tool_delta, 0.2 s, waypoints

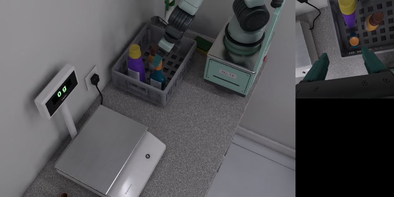R 40 1059 941, -29 95 8, 50 8 86, 78. Camera 1334, -1 82 57, 100 1 0

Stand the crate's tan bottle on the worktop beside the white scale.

R518527513503502481500
